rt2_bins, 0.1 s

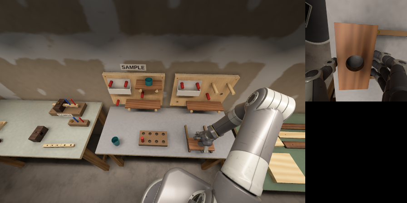R 519 6 64, 7 3 -100, 90 44 7, 95, tips 0 -63 176, 30 55 178, 0 55 178, -30 55 178. Base. Head 28 50. Camera 8 193 1045, 57 30 -77, 47 -88 0

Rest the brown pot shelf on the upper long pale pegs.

0 133 127 143 128 128 128 120 128 129 128 128 127 128 128 127 128 128 127 128 128 128 128 128 128
